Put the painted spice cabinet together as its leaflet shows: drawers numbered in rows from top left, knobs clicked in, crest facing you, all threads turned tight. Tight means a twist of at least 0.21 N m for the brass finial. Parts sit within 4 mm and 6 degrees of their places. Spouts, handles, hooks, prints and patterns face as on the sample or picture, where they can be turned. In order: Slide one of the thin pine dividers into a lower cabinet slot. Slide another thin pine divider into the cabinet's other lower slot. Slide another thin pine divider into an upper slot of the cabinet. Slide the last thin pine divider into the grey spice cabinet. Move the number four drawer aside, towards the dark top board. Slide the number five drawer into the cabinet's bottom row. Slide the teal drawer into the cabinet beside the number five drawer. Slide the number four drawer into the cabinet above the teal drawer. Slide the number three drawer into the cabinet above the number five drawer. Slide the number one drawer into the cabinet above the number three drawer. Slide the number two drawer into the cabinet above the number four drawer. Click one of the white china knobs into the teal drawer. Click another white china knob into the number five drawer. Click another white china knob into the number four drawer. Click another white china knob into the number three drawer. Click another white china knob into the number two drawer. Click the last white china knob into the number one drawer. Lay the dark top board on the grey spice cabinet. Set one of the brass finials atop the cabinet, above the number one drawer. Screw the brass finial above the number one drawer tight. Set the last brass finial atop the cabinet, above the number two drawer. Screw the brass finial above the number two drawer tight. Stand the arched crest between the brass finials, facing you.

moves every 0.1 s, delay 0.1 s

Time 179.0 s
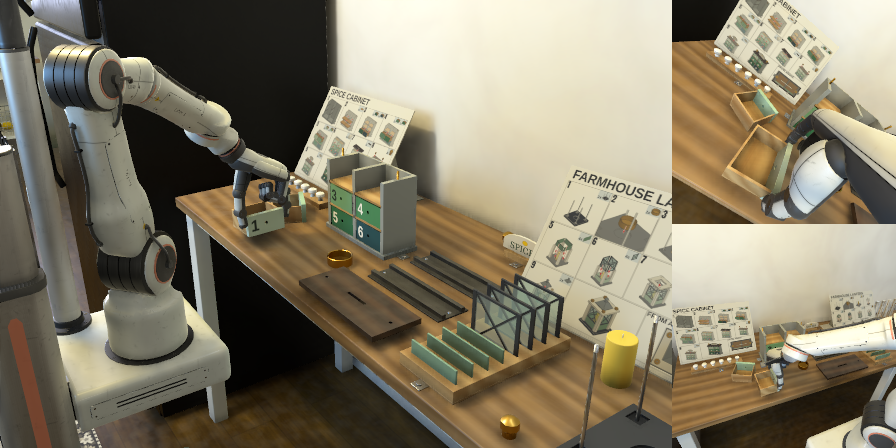C523 R454655631500600500585500552063t521509677i522624678m509562590r486558581l469559573e399550518

R510489498499518500500t503535497m500501500r499502499
R510491498499518500500
R510490498499519500500
R510490498500519500500
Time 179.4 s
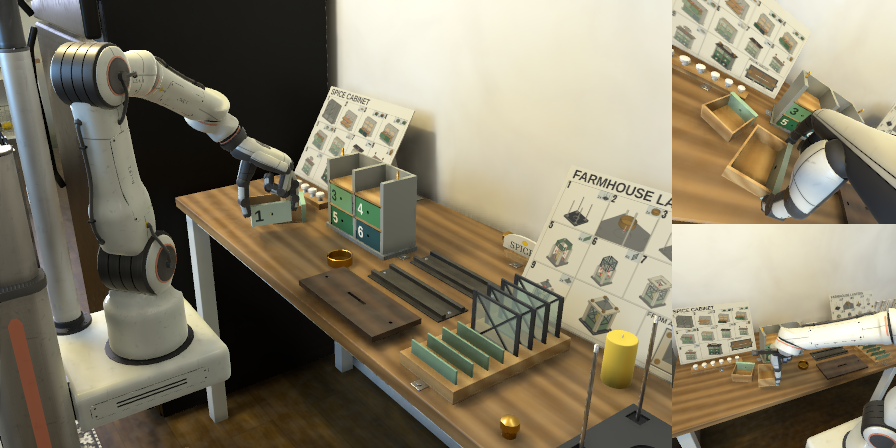C523 R458650630500600500595500531063t521509677i522624678m509563589r486560580l469559572e401549522

R510490498500518500500
R511491498499518500500
R511490498499519500500
R510490498499518500500
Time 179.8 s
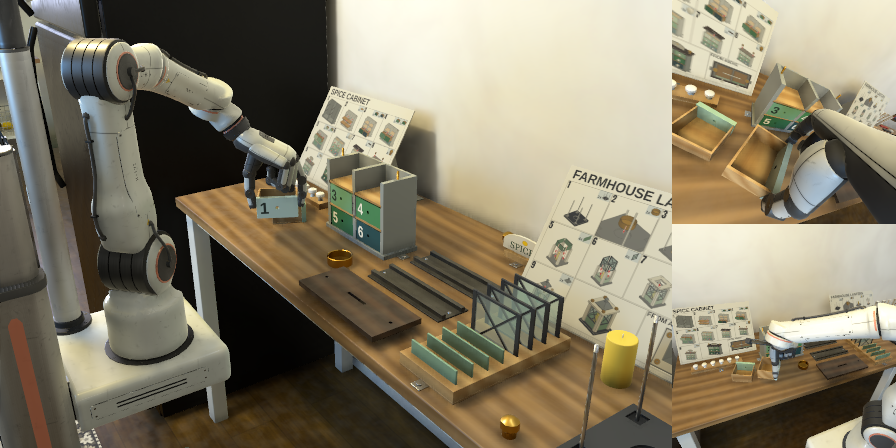C523 R462646629500600501600500503063t522509677i522623678m509564589r485561580l469559572e403549529

R510490497499518500500
R511490497500518500500
R511490498500519500500
R510490498499518500500
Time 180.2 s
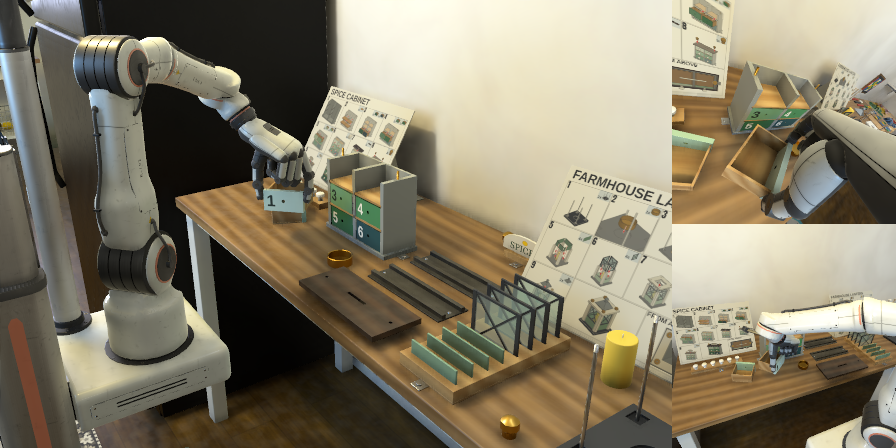C523 R466641628500600500597500475063t522509677i522623678m509564589r485561580l469559572e405549537

R510490498499518500500
R510490497499518500500
R511490497500518500500
R511490497500518500500
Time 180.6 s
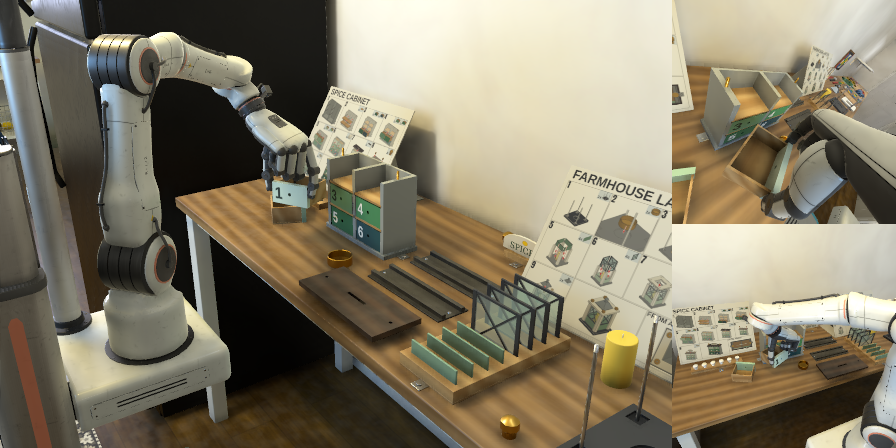C523 R471637627500600500584500446063t522509677i522623678m509564589r485561580l469559572e408550545

R510491497499518500500
R510491497499517500500
R511490498500516500500
R513490500500515500500
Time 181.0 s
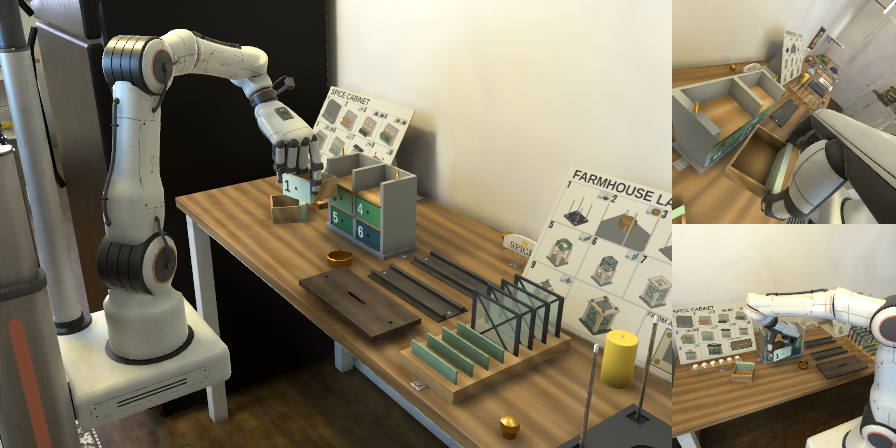C523 R475633627500600500567500425063t522509677i522623678m509564589r485561580l469559572e412551553

R513494502500511500500
R511498503500505500500
R507499502
R503499501
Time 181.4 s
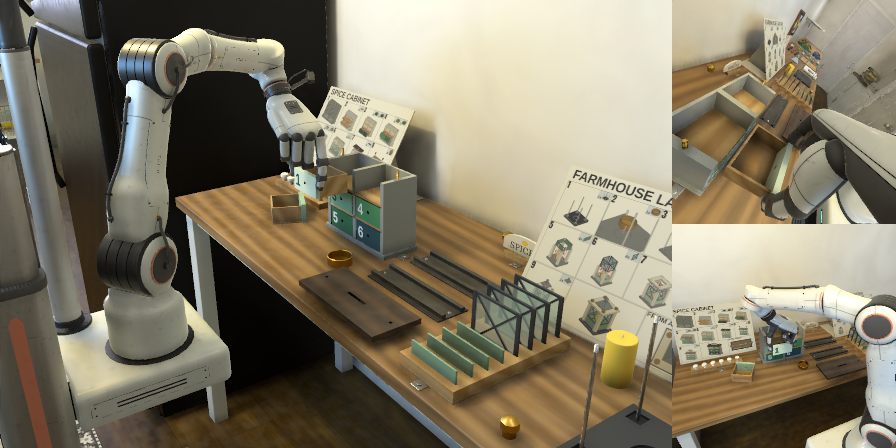C523 R481630628500600501553501415063t522509677i522623678m509564589r485561580l469559572e416553559

hold
hold
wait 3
R499498498
hold
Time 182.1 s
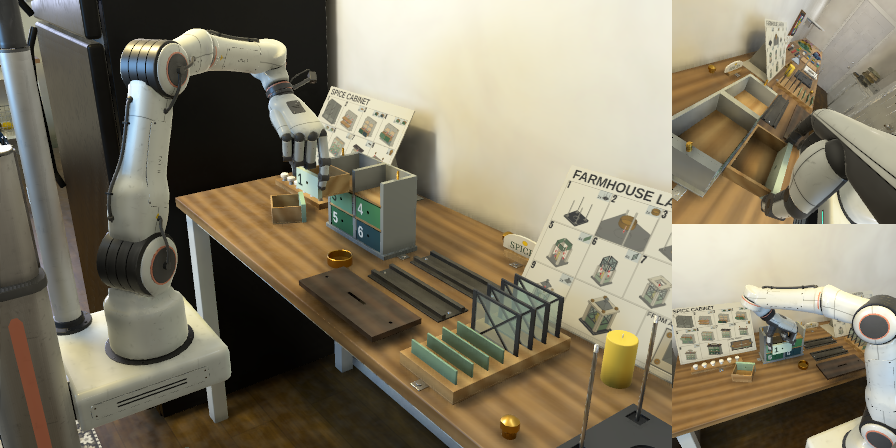C523 R482630628500600501553501415063t522509677i522623678m509564589r485561580l469559572e416554560

hold
hold
R501499500501501498500
R502499502502501497500
R504499502
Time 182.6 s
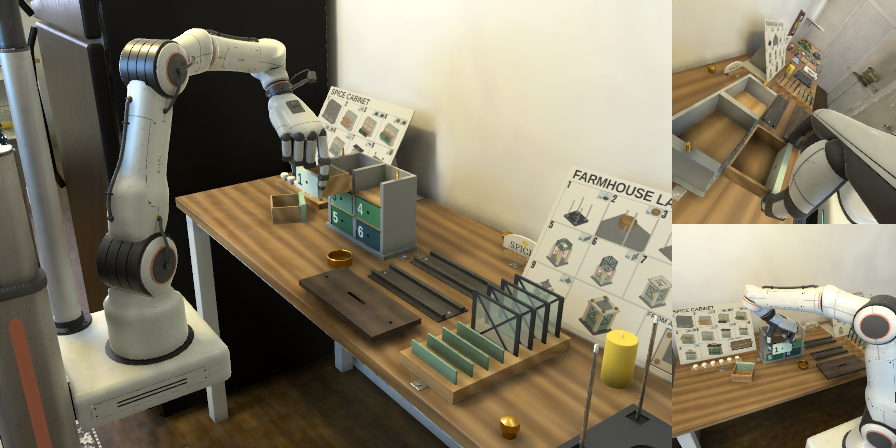C523 R481630628500600501553501415063t522509677i522623678m509564589r485561580l469559572e416554560

R505499502501500499500t504535497i502466497
R505499502
R504499501
hold
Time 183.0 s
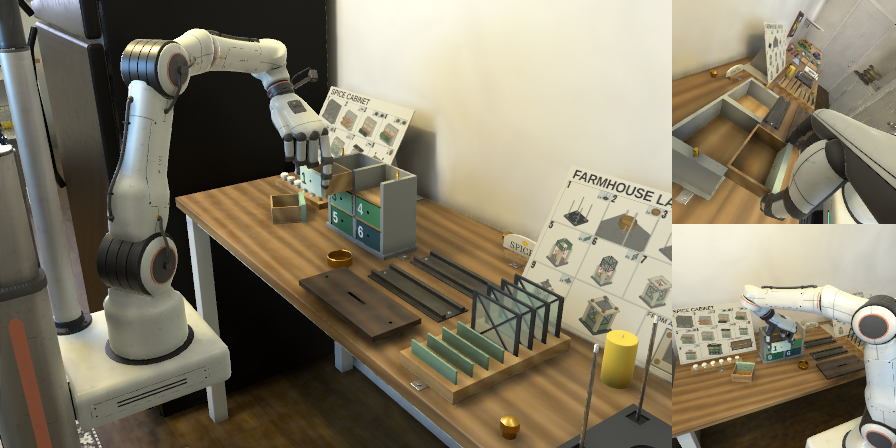C523 R484630630503600502553501415064t523509677i522623678m509564589r485561580l469559572e416554561

R501499499
hold
Rt501535496
R500499499
R504500501
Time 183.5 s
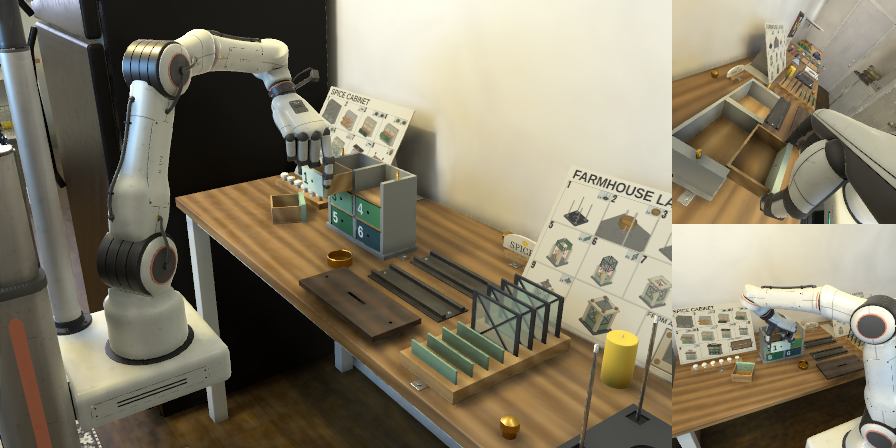C523 R484630630503600502553501415063t524509677i522623678m509564589r485561580l469559572e417554561

R508500504500498500500
R511500506t501533497i502467497
R513500507t500531497i502469497
R514500507t500530498i502470498
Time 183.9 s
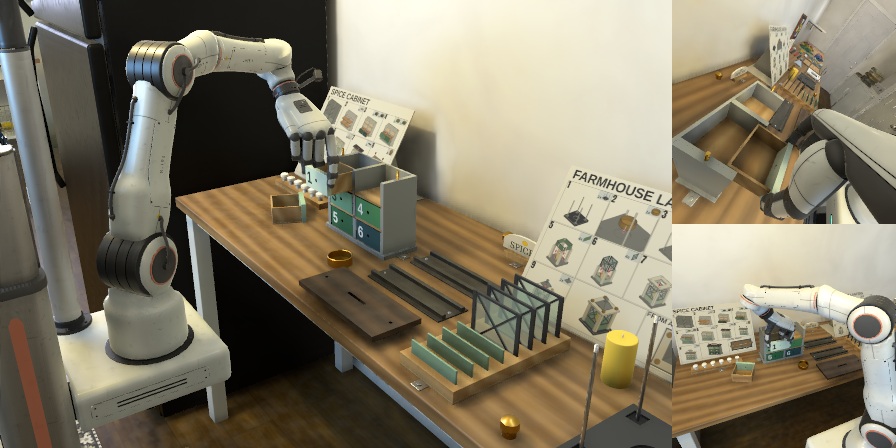C523 R487630632503600502554500416063t523509677i522624678m509564589r485561580l469559572e418555563

R514499507501500499500t500529498i502471498
R514499508i502472498
R513499507i502471498
R508499504
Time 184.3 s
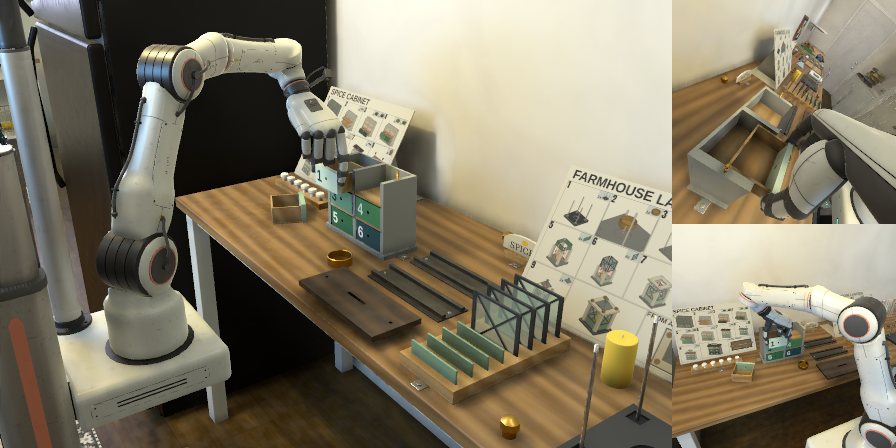C523 R494631636503600502554500416063t523509677i521624678m509564589r485561580l469559572e422558568

hold
hold
R499499498t500530498i502470498
Rt500523499i502477499
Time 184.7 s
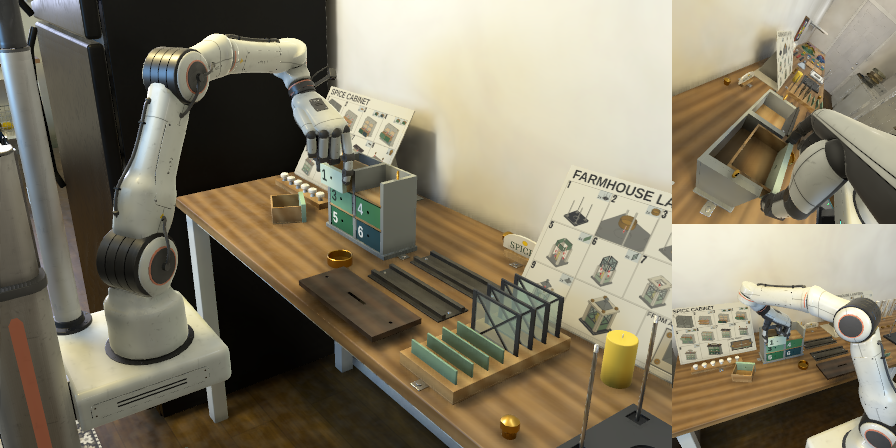C523 R496631637503600503554500416063t523509677i521624678m509564589r485561580l469559572e423559570

R500499499500500500500t500508500i500492500
Rt501500500i500501500
Rt501499500i500501500
Rt500498500i500501500
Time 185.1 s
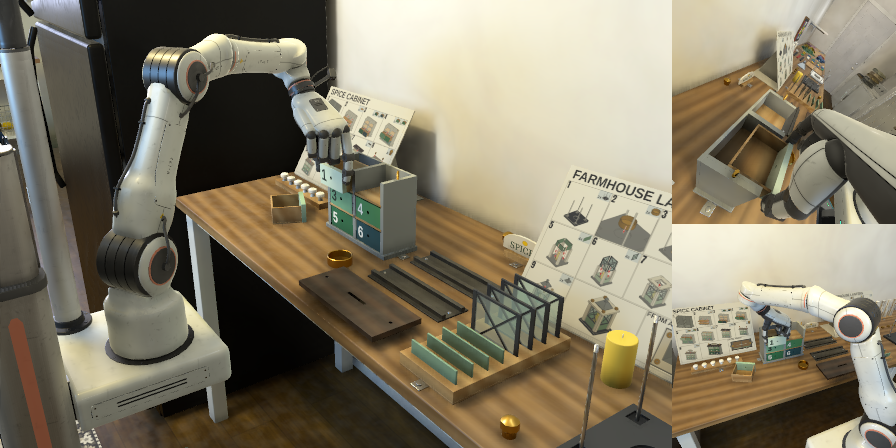C523 R496631638503600502554500416066t522508677i521626678m509564589r485561580l469559572e423559570

Rt500498500i500502500
Rt500494500i500505500m500499502r500499502l500499502
Rt499494500i500507500m500499508r501496505l500500504
Ri500504500m500497510r500497509l501497507
Rm500499510r500499506l501499504
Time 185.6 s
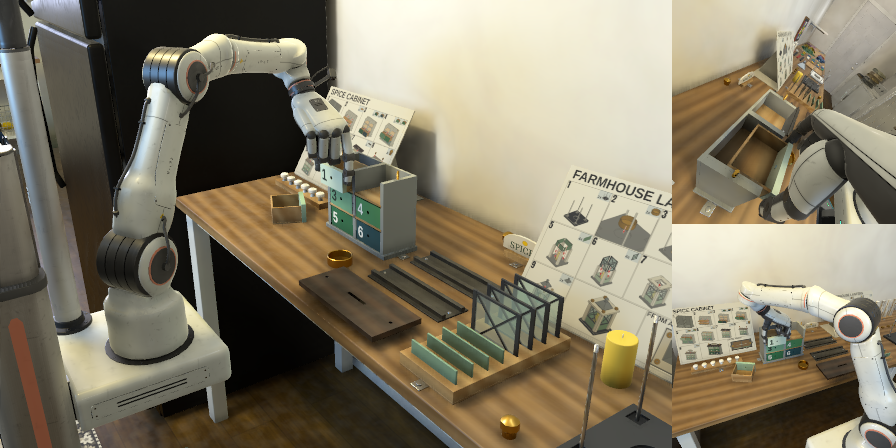C523 R496631638503600502554500416074t522502677i521631678m509563592r486559582l468559574e423559570

R497499497m499500508r500500504l501498506
R486499494501499498500r500500503l501498504
R474500493503498495500t500501500r500500503l501498504
R470502502505496491500m500500501r500500503l500500502
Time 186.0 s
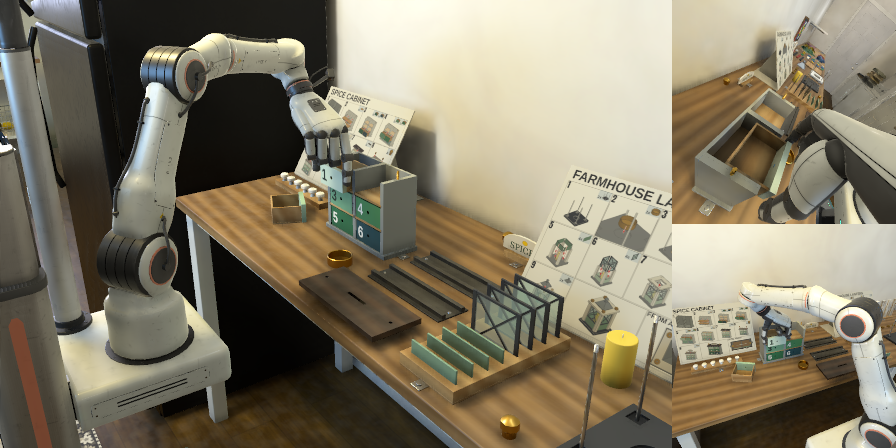C523 R494631637504600503555500416076t522500677i521632678m509562604r486557589l469556582e421558568

R474504514506494488500r500500503l500500502
R476506520507494486500
R480505520508494486500l501500501
R493503517505496491500
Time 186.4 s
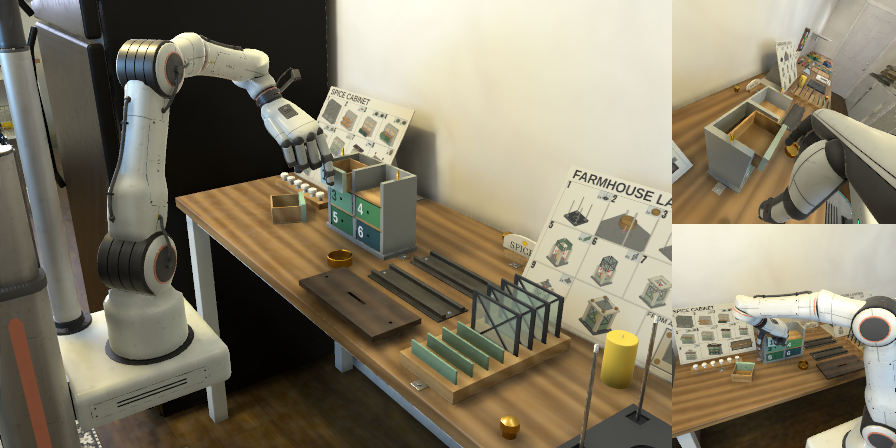C523 R483633642521597512561497421075t522501677i521632678m508562605r486557593l469555585e413554561

R507501513502498497500
R514500510501499500500
R514499508
R511499506
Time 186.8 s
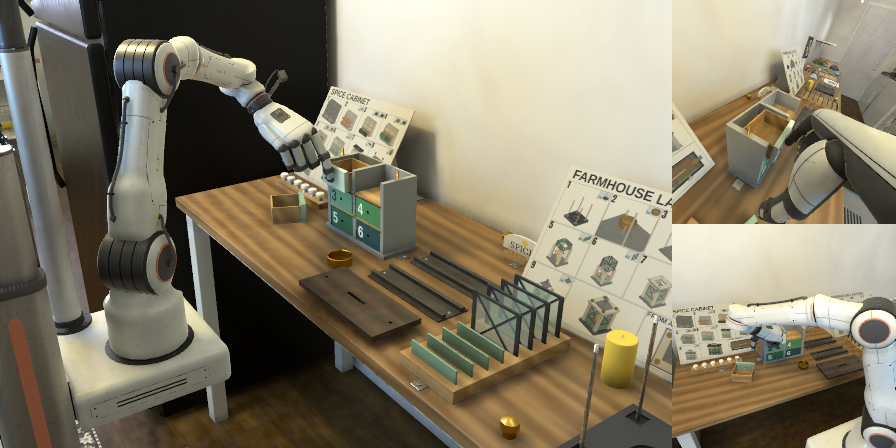C523 R484634649529594517563495423075t522501677i521632678m508562605r486557593l470555585e412554563

R508499504i501500500
R504499501
hold
R500499499
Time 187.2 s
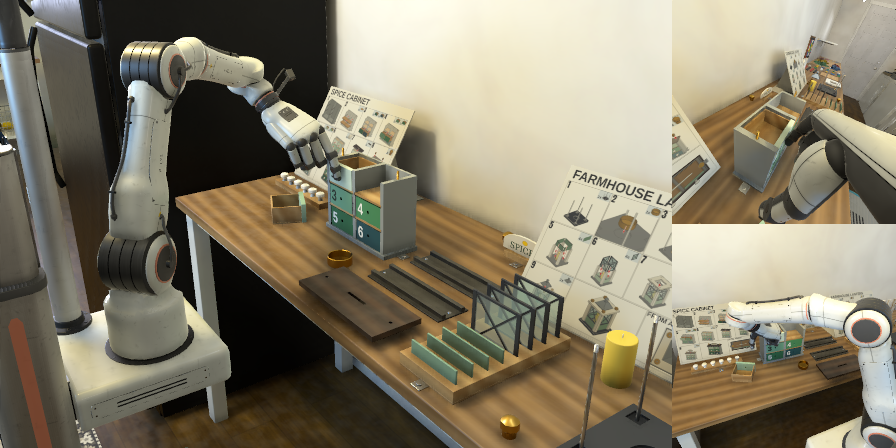C523 R488634651528594518563495423075t522501677i521632678m508562605r486557593l470555585e414555566

hold
R498499498t500498500i500502500
R488499493500499500500
R477500490500497499500
R470502496499491499500
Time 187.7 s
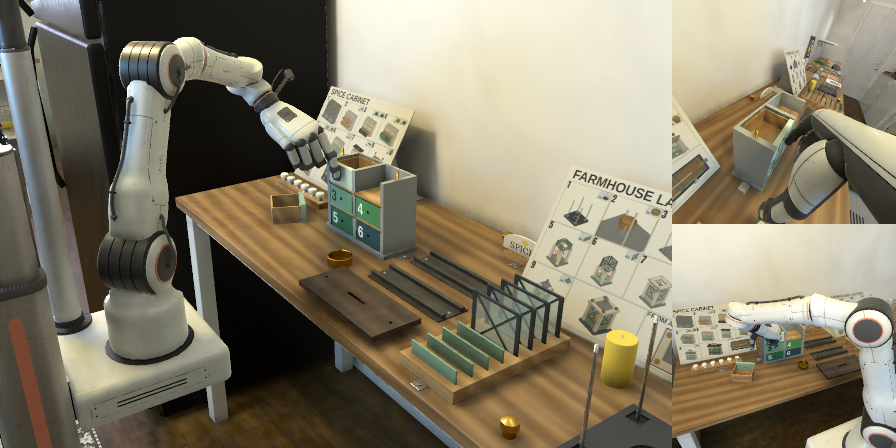C523 R486634651528594518564495423077t522499677i522634678m508562605r486557593l470555585e413555564

R468504505497485499500
R468505510496482500500
R471505510497482500500
R477503508497482500500
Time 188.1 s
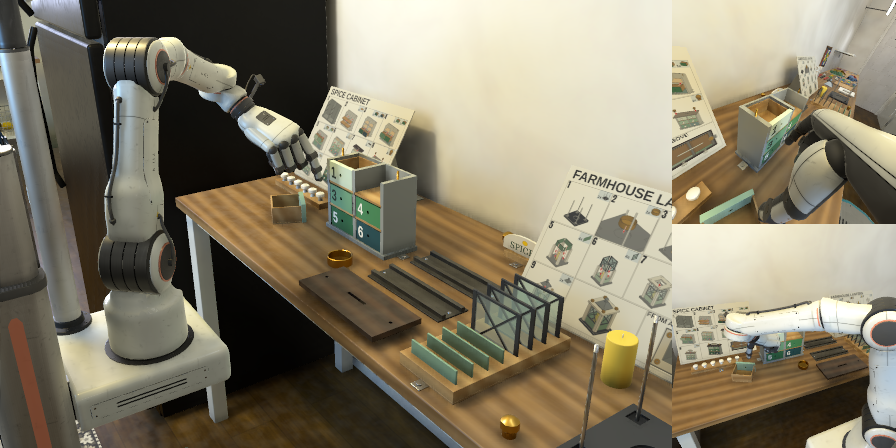C523 R472636652526594520578491438078t522499677i522634678m508562605r486557593l470555585e408552558

R481501506497482500500
R486499504497481500500
R490498502497482499500
R493497500498482499500
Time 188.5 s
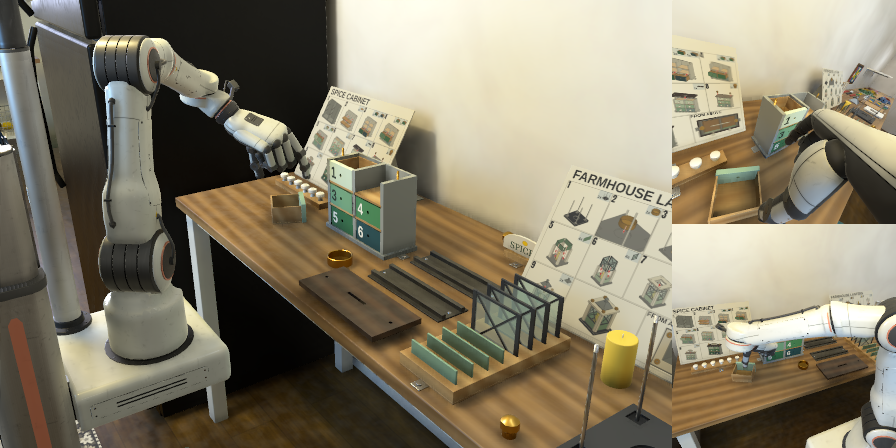C523 R464637656522595521590488458078t522499677i522634678m508562605r486557593l470555585e406551551

R495496499498482500500
R498495498497481500500
R500495498497482499500
R501494497498482499500
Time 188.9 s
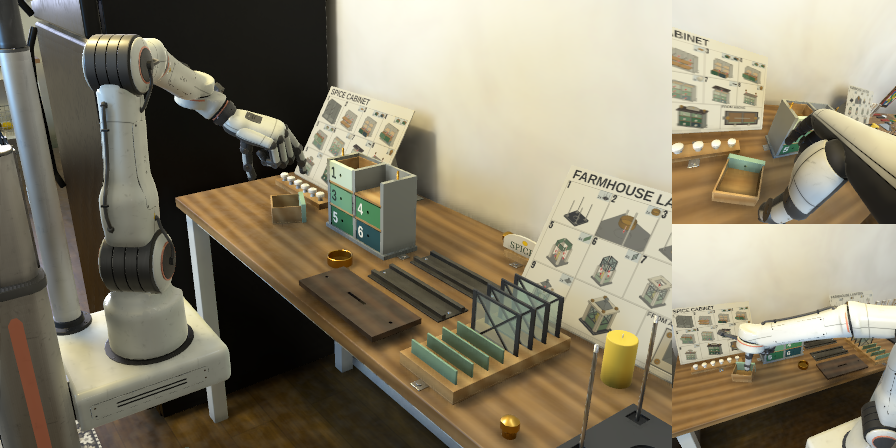C523 R461636656516596522598486490078t522499677i522634678m508562605r486557593l470555585e405549542

R501494496498482499500
R501494496497482499500
R501495497497482499500
R501494497498482500500
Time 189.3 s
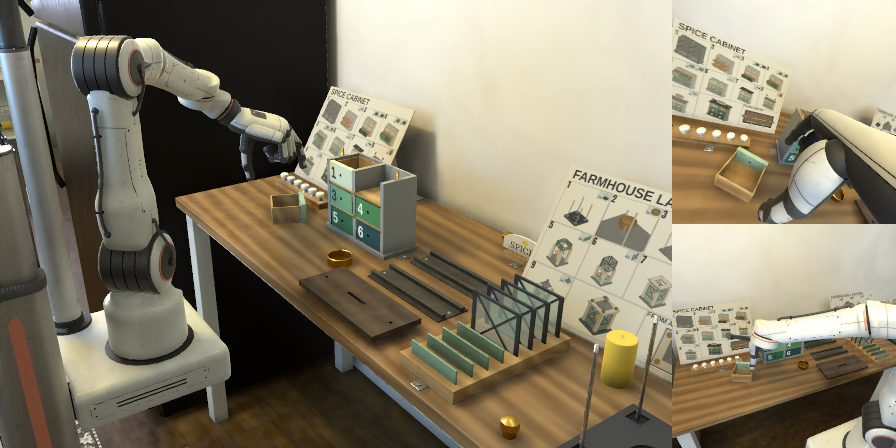C523 R461634655512597521597484518078t522499677i522634678m508562605r486557593l470555585e404549533

R502494496498482500500
R502494497498482499500
R502494497497482499500
R502496498497483499500
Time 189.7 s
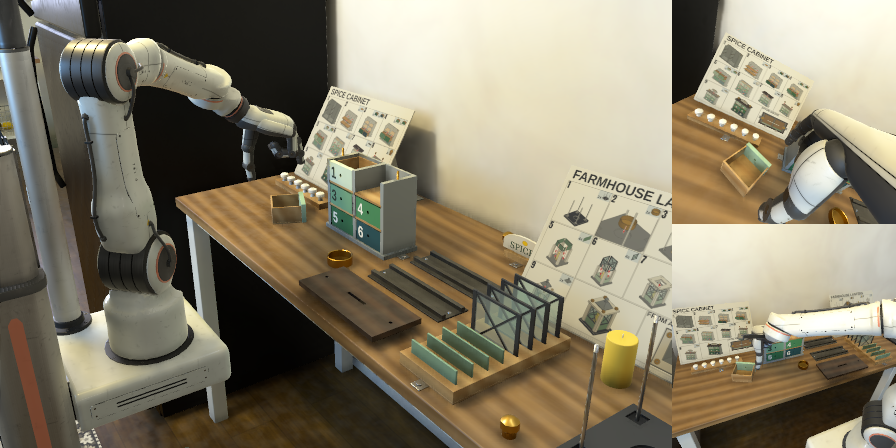C523 R461632654507598519588485545078t522499677i522634678m508562605r486557593l470555585e402549526

R503497500498482499500
R504500502497482499500
R505502503497483499500
R506505505497482499500
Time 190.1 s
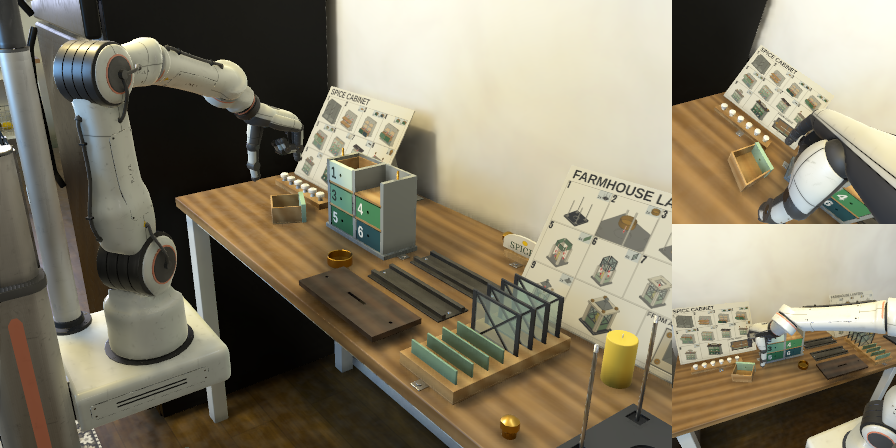C523 R462631654504599515572487568078t522499677i522634678m508562605r486557593l470555585e401549525

R507506507498482499500
R507508509498482500500
R508510511497482500500
R508513513497482499500
